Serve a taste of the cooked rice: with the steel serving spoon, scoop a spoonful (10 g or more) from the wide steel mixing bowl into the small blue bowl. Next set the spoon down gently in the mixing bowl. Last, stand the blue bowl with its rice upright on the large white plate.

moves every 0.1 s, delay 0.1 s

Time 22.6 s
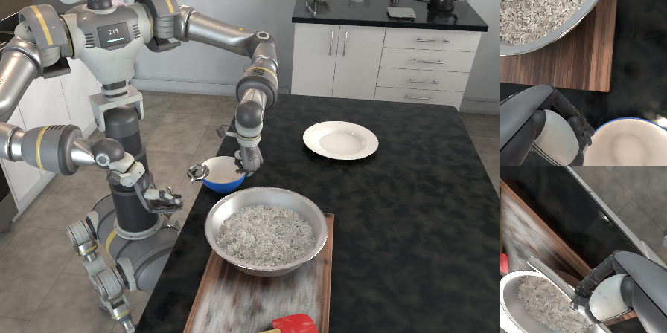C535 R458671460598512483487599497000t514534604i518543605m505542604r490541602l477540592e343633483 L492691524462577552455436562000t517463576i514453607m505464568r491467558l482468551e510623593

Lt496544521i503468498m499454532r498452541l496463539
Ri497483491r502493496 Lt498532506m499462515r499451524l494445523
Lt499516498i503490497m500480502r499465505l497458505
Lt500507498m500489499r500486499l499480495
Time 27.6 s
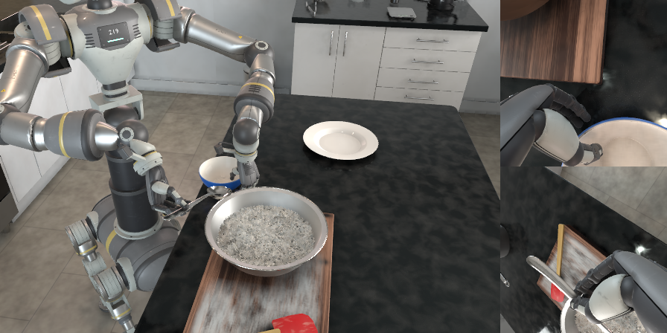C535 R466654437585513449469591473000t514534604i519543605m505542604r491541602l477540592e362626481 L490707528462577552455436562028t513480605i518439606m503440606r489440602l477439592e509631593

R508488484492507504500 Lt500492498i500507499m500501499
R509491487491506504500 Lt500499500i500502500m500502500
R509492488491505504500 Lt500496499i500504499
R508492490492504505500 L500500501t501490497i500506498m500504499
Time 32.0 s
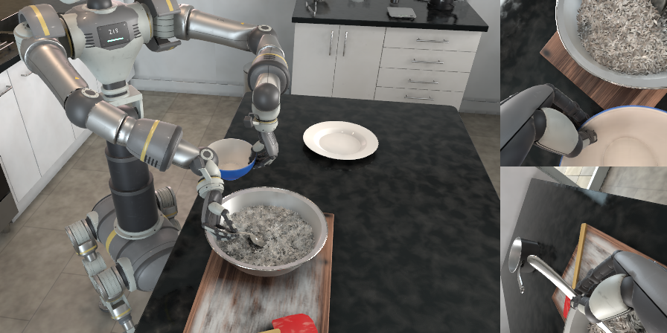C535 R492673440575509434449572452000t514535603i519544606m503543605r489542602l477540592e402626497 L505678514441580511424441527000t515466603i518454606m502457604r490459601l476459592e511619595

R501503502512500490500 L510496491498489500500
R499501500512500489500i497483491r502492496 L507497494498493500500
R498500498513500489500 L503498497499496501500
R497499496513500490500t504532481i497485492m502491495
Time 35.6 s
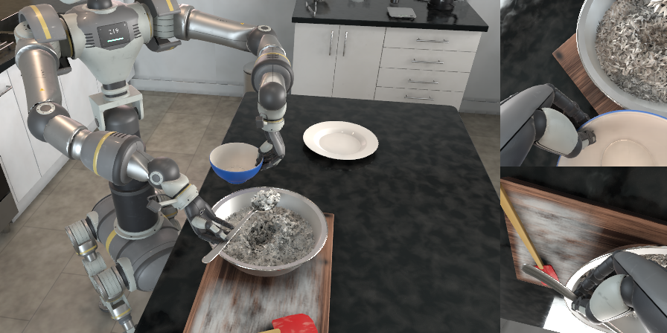C535 R487673433580508441504598519000t512534603i517542605m503543605r490544601l477540592e383630487 L508677511441581502421442519000t513466603i517454606m502456604r490458602l476459592e511619594

hold
hold
Lt498470482i498525486
R499498501
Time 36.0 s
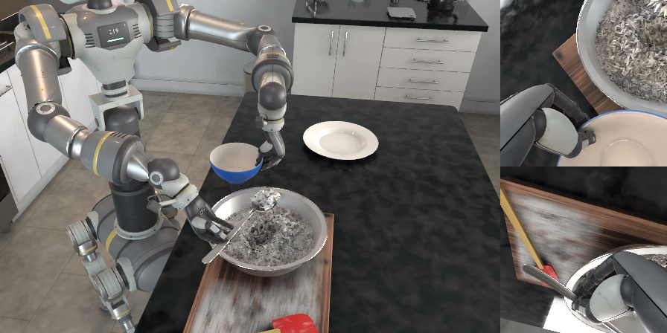C535 R487673433580508441504598519000t512534603i517542605m503543605r490544601l477540592e383630487 L508677511441581502421442519000t513466603i517454606m502456604r490458602l476459592e511619594

R499496502501500500500i499483491r501495498
R498491503502499500500
R498485506
R497480509502498499500
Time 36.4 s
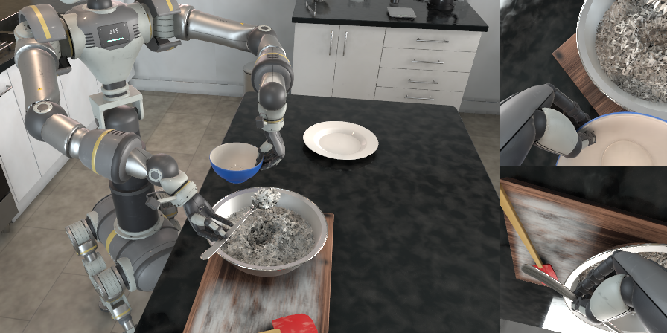C535 R486670435581509442504598520000t512534603i518542605m503543605r490545601l477540592e381628486 L508677511441581502421442519000t512466603i518455606m502456604r490458602l476459592e511619594

R496478513503497499500
R494480517503496499500
R493486522502494500500t508532481i498484492m502488493
R492491527501493500500
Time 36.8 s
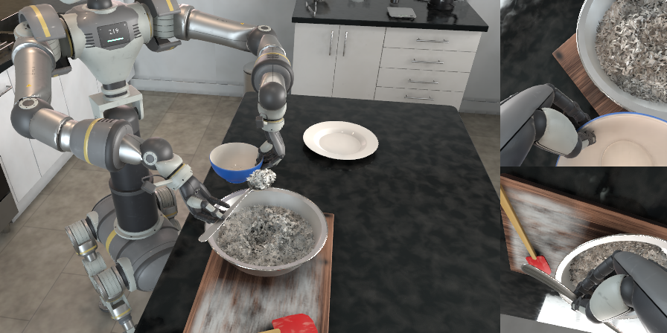C535 R484662441583510446504597523000t512534603i518542605m503543605r490545601l477540592e376625484 L508677511441581502421442519000t512466603i518455606m502456604r490458602l476459592e511619594

R491496530500493500500
R491499532500492500500i498485492m503490494
R490500533500492500500
R490499533500492500500
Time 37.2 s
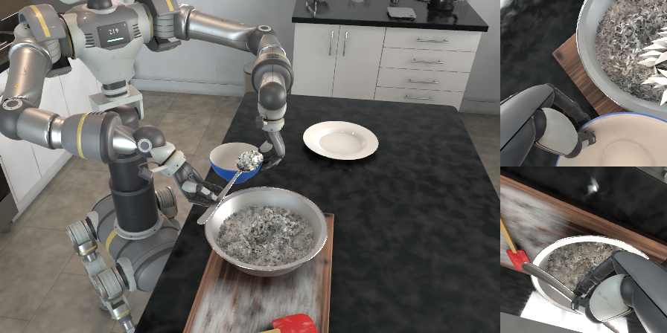C535 R481661454589510455500597523000t513534604i518543605m501543605r490544601l477540592e368625482 L508677511441581502421442519000t512466603i518455606m502456604r490458602l476459592e511619594

R491499533500492500500i499483491e486497497
R492498531499492500500
R493496527497493501500
R494493522494495502500
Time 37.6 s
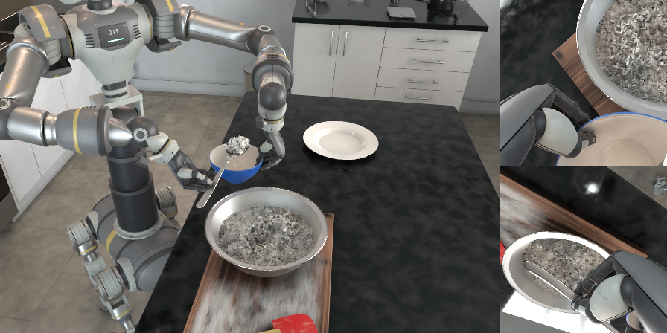C535 R477660469594510466497598521000t513534603i517543605m501543605r490544601l477540592e361624481 L508677511441581502421442519000t512466603i518455606m502456604r490458602l476459592e511619594

R496488515490497504500
R498484509486498505500
R500481505483499506500
R501480503482500506500
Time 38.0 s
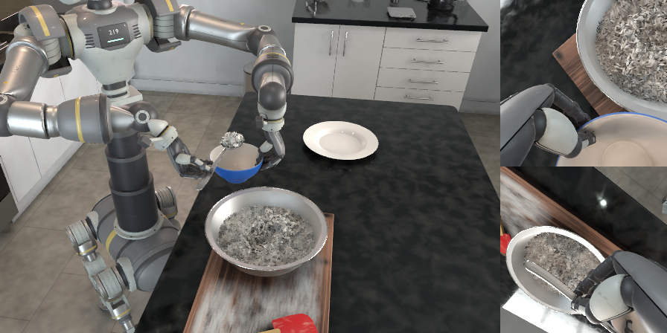C535 R476654474594511468489599501000t513534603i517543605m501543605r490544601l477540592e362620480 L508677511441581502421442519000t512466603i518455606m502456604r490458602l476459592e511619594

R501478502482500506500
R501480503482500506500t506532481m503489493
R501481504482500506500
R502481507482500506500e516481502
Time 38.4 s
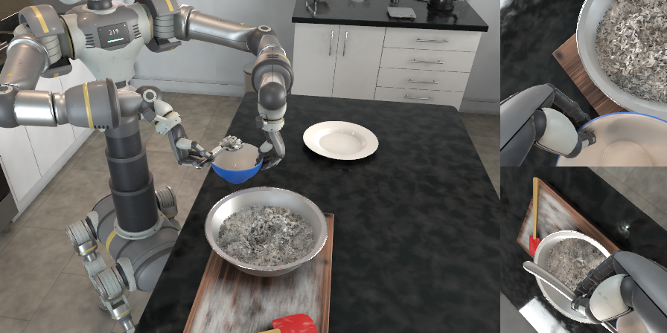C535 R476645475593510465480594474000t513534603i517543605m503543605r490544601l477540592e367614480 L508677511441581502421442519000t512466603i518455606m502456604r490458602l476459592e511619594

R503483509482500506500m502487492e518481503
R504484511482500506500e518487504
R504485512482500506500e519488505 Le500497500
R504484512482500506500
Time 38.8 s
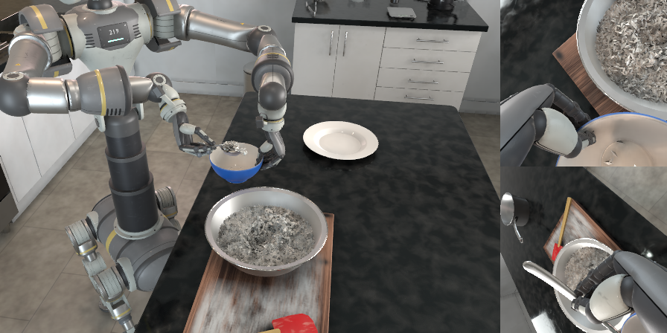C535 R478638479592509462472581449000t513534603i517543605m502543605r490544601l477540592e374607481 L508677510441581502421442519000t512466603i518455606m502456604r490458602l476459592e511618594

R504486513482500506500
R505485513482500506500
R505487515482500506500r500496498
R506488518482501506500
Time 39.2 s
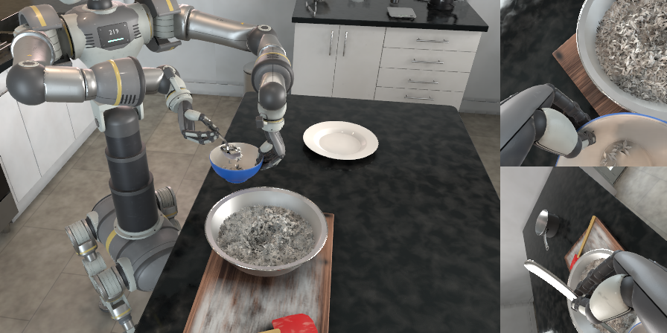C535 R480633484592507461465564432000t513534603i517543605m502543604r490543601l477540592e380603484 L508677511441581502421442519000t512466603i518455606m502456604r490458602l476459592e511618594

R507490521482501506500e528479515
R508491523482500506500e529474518
R508491523481500506500e528479519
R507492523482500506500t506531481i498482491r501498499e528483521
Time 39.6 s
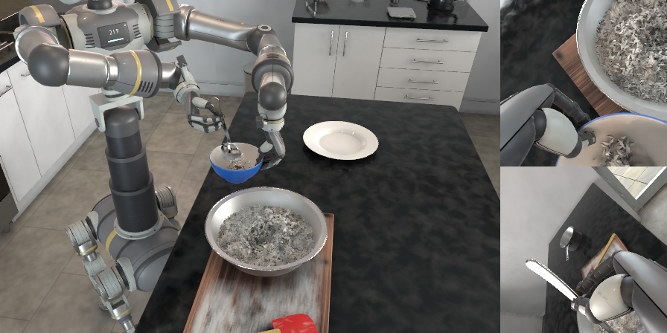C535 R483628494591504458460537416000t513534603i517543605m502543604r489543601l477540592e395593491 L508677511441581502421442519000t512466603i518455606m502456604r490458602l476459592e511618594

R507493523483500506500e527482523
R507493521484500506500e525482524
R506495517487500505500e519488519
R504496512491500503500
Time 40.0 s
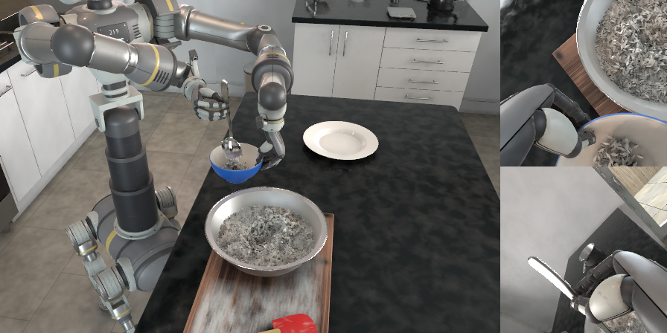C535 R486626502591502458458515410000t514535603i519544606m502542604r490542601l477540592e403588499 L508677511441581502421442519000t512466603i518455606m502456604r490458602l476459592e511619594

R501498506495500502500
R500499502
hold
hold
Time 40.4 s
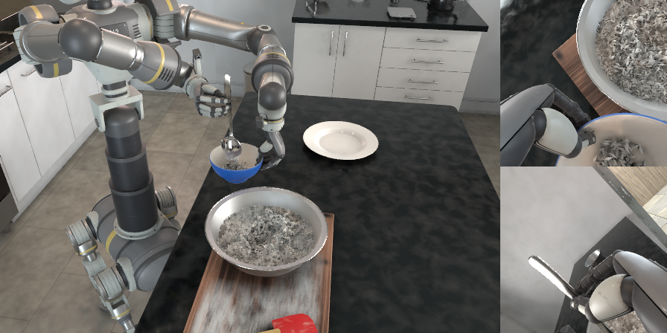C535 R487625504591502458458508410000t514535603i519544606m502542604r490542600l477540592e406586502 L508677511441581502421442519000t512466603i518455606m502456604r490458602l476459592e511618594

Rt504530482i497481490r500499500
hold
hold
R500500501
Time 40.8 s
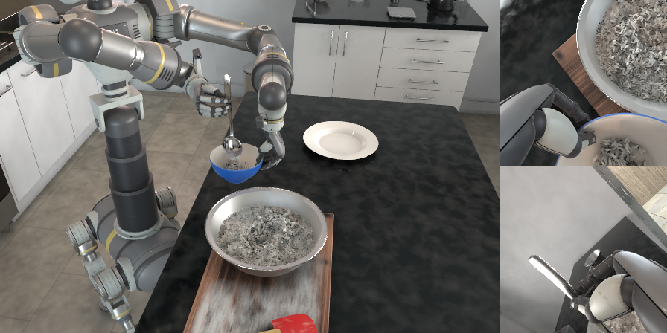C535 R487625504591502458458508410000t514535603i518544606m502542604r490542601l477540592e406586502 L508677511441581502421442519000t512466603i518455606m502456604r490458602l476459592e511618594

Ri498480489m502487492
hold
hold
Lt500470482i498525485r500503498
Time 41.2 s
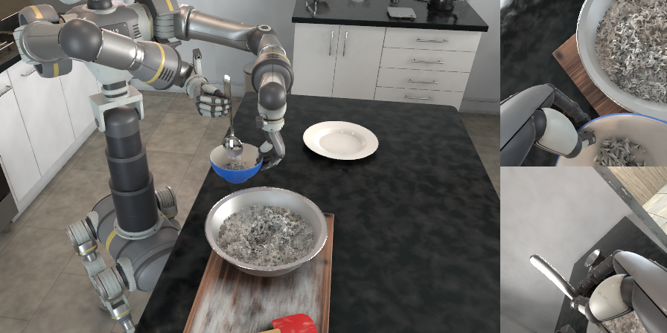C535 R487625504591502458458508410000t514535603i517544605m504542604r490542601l477540592e406586502 L508677511441581502421442519000t512466603i518455606m502456604r490458602l476459592e511618594

Ri498479489m501486491
hold
Lr500502499
hold
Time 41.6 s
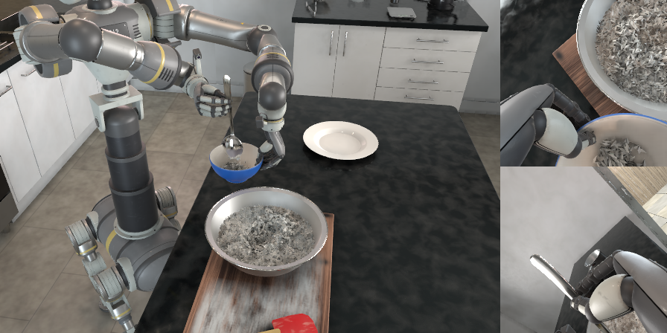C535 R487625504591502458458508410000t514535603i518544606m503542604r490542601l477540592e406586502 L508677511441581502421442519000t512466603i517455605m502456604r489458601l476459592e511618594

hold
hold
Rt503530482i497480489m502487491r500500501
hold
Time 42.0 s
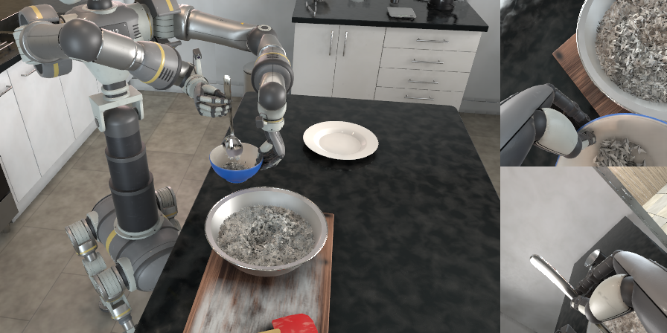C535 R487625504591502458458508410000t514535603i518544606m503542604r490542601l477540592e406586502 L508677511441581502421442519000t512466603i517455605m502456604r489458601l476459592e511618594

hold
Rr500498499
hold
hold
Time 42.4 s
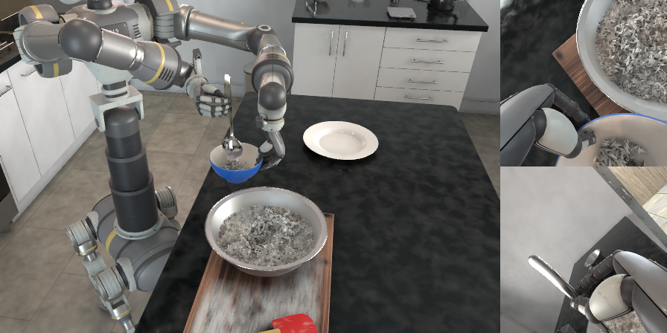C535 R487625504591502458458508410000t514534603i519544605m503542604r490542601l477540592e406586502 L508677511441581502421442519000t512466603i517455605m502456604r489458601l476459592e511618594

hold
hold
hold
hold
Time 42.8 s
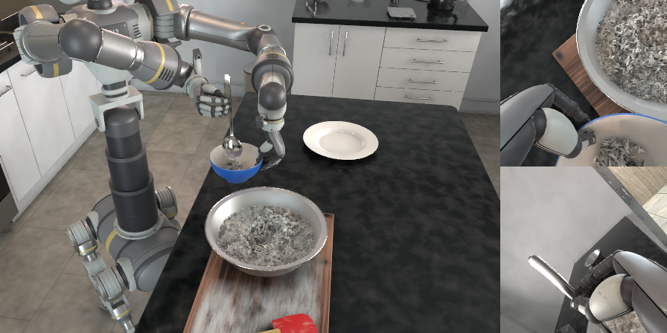C535 R487625504591502458458508410000t514534603i519544605m503542604r490542601l477540592e406586502 L508677511441581502421442519000t512466603i517455605m502456604r489458601l476459592e511618594

hold
R499499496502500499500
R497498492505500497500
R494497485510499495500
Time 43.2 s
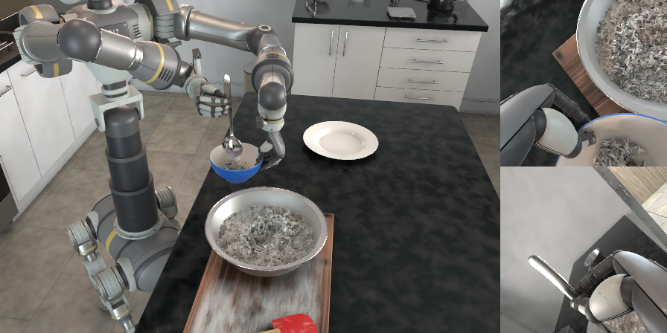C535 R486625503591502458458512410000t514534603i519544605m503542604r490542601l477540592e405586501 L508677511441581502421442519000t512466603i517455605m502456604r489458601l476459592e511618594

R492496479515498494500
R491497472519499492500
R490500466521500491500
R491507461521502490500
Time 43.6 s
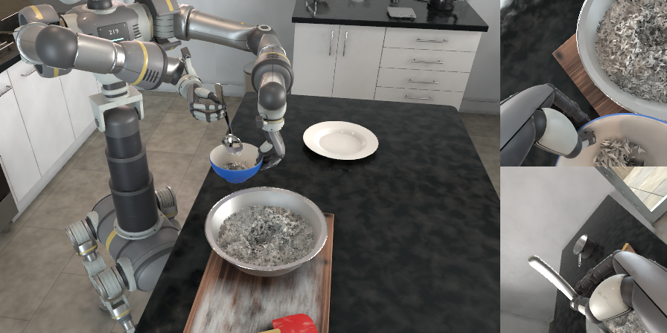C535 R483624491591502459462539416000t514534603i519544605m503542604r490542601l477540592e392588491 L508677511441581502421442519000t512466603i517455605m502456604r489458601l476459592e511618594

R492514456521504490500
R493520452520507490500 L502500503500499501500
R493525450519508491500e480522488 L505500508500497501500
R495527450519509491500e484521491 L510501517500493501500
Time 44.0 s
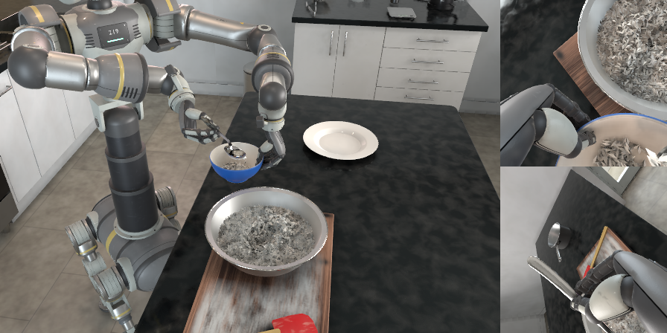C535 R480631474588501453463564433000t514534603i519544605m503542604r490542602l477540592e383595486 L508678511441581501421442518000t512466603i517455605m502456604r489458601l476459592e511618595

R497528453519510491500e490521494 L516501525500489500500
R503532461517511493500 L521502533501485501500
R510535470516512494500 L525503539501482501500
R518539481514513496500 L527504543500480501500
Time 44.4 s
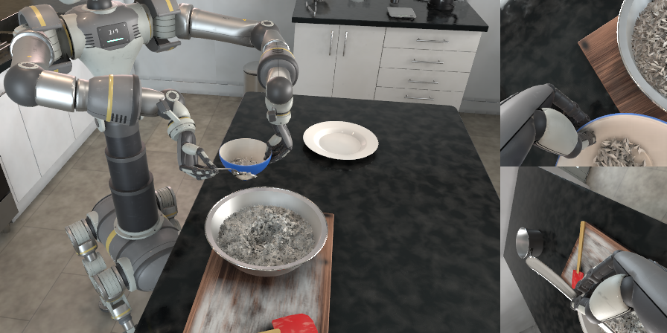C535 R480646453579506439464585461000t513534603i519543605m503543604r489543602l477540592e381607484 L517679525442581489419442500000t512466603i517455605m502456604r489458601l476459592e514618609

R524542489513514497500 L529504545500479501500
R526542494511513498500 L529504546500479501500
R524541494510512499500 L528504547500479501500
R520537493507509499500 L528503546500479501500
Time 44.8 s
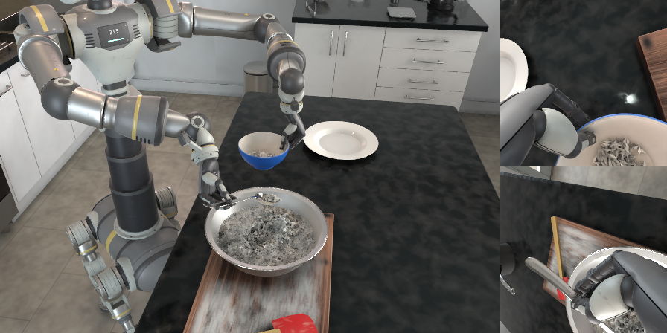C535 R490664448566515427461591483000t513534603i519543605m503543604r489543602l477540592e397619492 L530681543448581471423442475000t512466603i517455605m502456604r489458601l476459592e515618627

R516533492505506499500 L528504546500479501500
R511528491 L528504546500479501500
R508524491501501500500 L527505546500479500500
R505520493 L527506545500479500500
